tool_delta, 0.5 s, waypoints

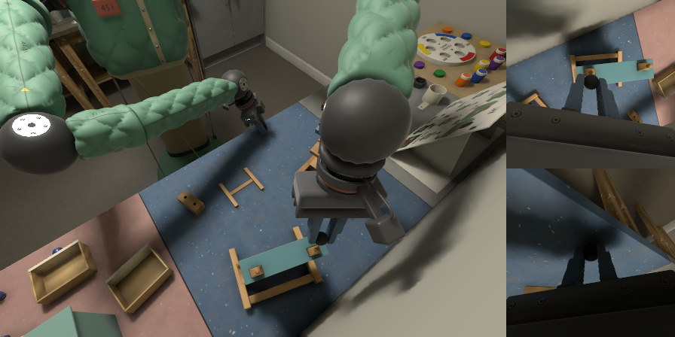R 7 669 624, 42 91 -4, 9 0 100, 20. L 94 391 126, -6 96 -27, -100 -7 -1, 20. Camera 691, -4 83 55, 100 4 0

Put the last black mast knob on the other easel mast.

R466346413499501522480 L500500500500500500480
